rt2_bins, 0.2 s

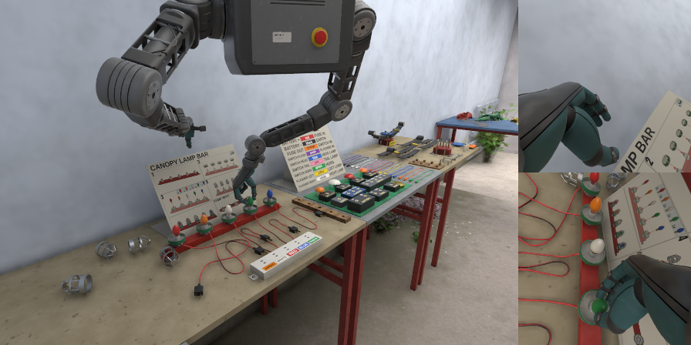R 224 60 86, -5 -34 -94, 11 93 -34, 17, tips 14 30 124, 24 63 126, 6 61 125, -10 42 56. L 318 265 332, 56 -11 -82, -81 15 -57, 42, tips 15 -18 124, 24 -75 125, 6 -75 126, -10 -40 66. Base. Camera -872 354 588, 90 -28 -32, -30 -95 -2

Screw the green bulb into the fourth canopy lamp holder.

0 129 127 127 127 128 48 248 128 128 128 128 128 128 128 128 128 128 128 128 128 128 128 128 128 128 142 128 128 128 128 128 128 128 128 128 128 128 128 128 128 128
